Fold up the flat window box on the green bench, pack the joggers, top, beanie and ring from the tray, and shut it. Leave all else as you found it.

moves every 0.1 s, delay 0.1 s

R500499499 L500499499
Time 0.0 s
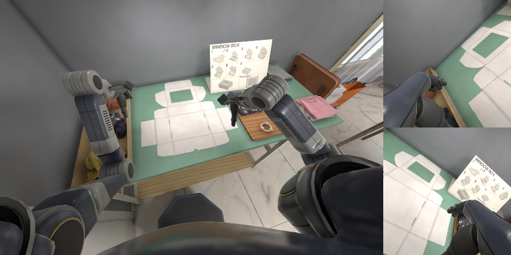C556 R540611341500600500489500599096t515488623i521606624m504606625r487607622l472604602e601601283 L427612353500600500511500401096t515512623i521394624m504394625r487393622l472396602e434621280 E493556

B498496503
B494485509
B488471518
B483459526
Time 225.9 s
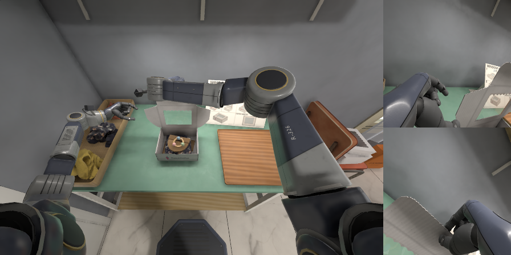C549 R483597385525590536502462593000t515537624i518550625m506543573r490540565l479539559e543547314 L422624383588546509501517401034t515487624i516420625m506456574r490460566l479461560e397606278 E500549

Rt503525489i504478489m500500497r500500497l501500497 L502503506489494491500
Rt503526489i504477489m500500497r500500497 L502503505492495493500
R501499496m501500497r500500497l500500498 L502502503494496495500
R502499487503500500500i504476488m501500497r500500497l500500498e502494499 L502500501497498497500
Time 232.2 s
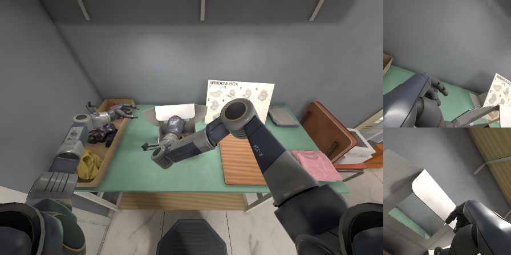C549 R482629365526569567501430572033t515514624i515579625m506544574r490540566l478539560e534568314 L423626386593534511512500401034t515487624i516420625m506456574r490460566l479461560e397606279 E500549

Ri500501500
Re506512500
Re514525500
Re517530499
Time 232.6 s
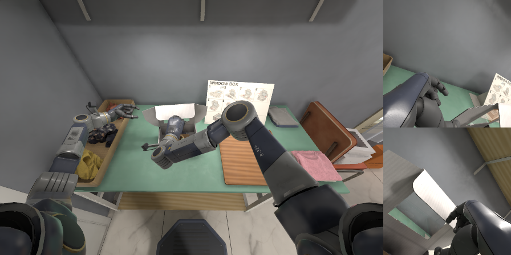C549 R482629365526569567501430572034t515514624i515580625m506544574r490540566l478539560e537574314 L423626386593534511512500401034t515487624i516420625m506456574r490460566l479461560e398606279 E500549

Ri499500500e516531497
Re514531495
R501500499e513530493
Re511532490
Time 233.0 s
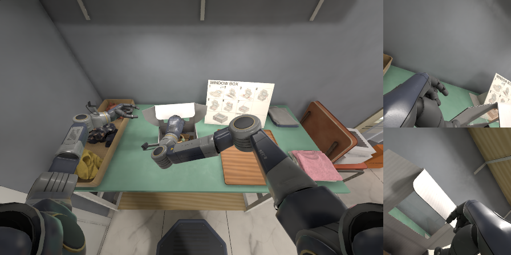C549 R482629365526570567501430572034t515514624i514581625m506544574r490540566l478539560e543586312 L423626386593534511512500401034t515487624i516420625m506456574r490460566l479461560e397606279 E500549

Re510531488
Ri501499500e508531487
Re506530485
Re504530483
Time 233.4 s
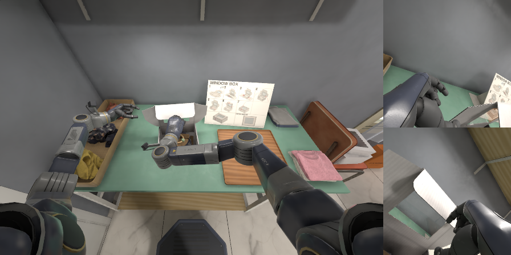C549 R482629365526570567501430572034t515514624i515581625m506544574r490540566l478539560e547599306 L423626386593534511512500401034t515487624i516420625m506456574r490460566l479461560e397606279 E500549

Re502528482
Re500527481
Ri501499500e498526480
Re496525478
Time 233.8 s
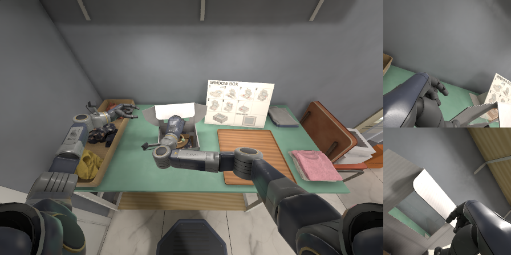C549 R482629365526570567501430572034t515514624i515581625m506544574r490540566l478539560e547611298 L423626386593534511512500401034t515487624i516420625m506456574r490460566l479461560e397606279 E500549

Re495523478
Ri500499500e493521478
Re492519478
Re491516478
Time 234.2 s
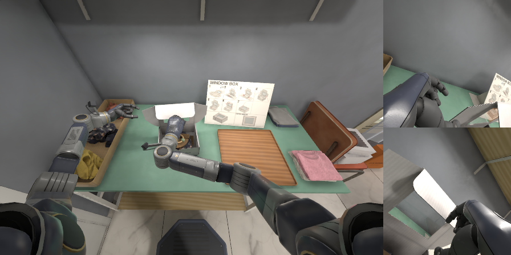C549 R482629365526570567501430572034t515514624i515580625m506544574r490540566l478539560e545620289 L423626386593534511512500401034t515487624i516420625m506456574r490460566l479461560e397606279 E500549

Re490515478
Ri500499500e489513478
R502495496e492510483
R502485489500499501500
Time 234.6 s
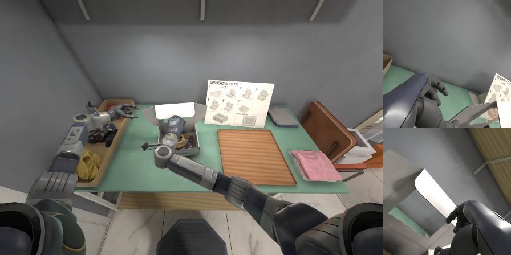C549 R482628364526570567501430572033t515514624i515580625m506544574r490540566l478539560e541626279 L423626386593534511512500401034t515487624i516420625m506456574r490460566l479461560e397606279 E500549

R505482482500495501500
R510487477499489500500i500501500
R514493475499485499500
R516495475500483499500
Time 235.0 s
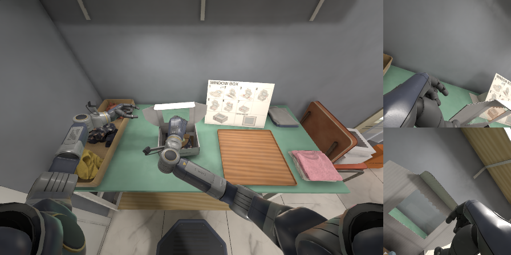C549 R485623356516571569490432572033t515514624i515580625m506544574r490540566l478539560e548632270 L423626386593534511512500401034t515487624i516420625m506456574r490460566l479461560e397606279 E500549

R519495481502483497500
R522496490505485493500
R524498497507486491500
R525499500507485490500
